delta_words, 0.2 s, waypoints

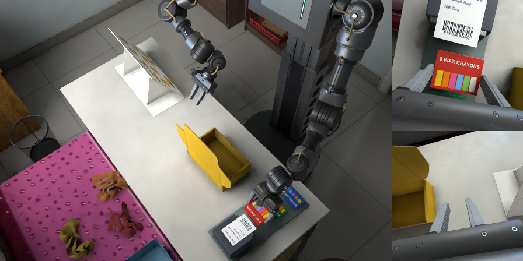R -105 1345 1035, -51 76 -40, -62 0 79, 34. L 146 1449 545, -31 93 -21, -57 -1 82, 94. Base. Camera 1522, -6 84 54, 100 7 0

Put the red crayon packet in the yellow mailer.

R right 0 ccw 1 L left 44 up 43 away 86 tipnear 1 close 3 B500500501
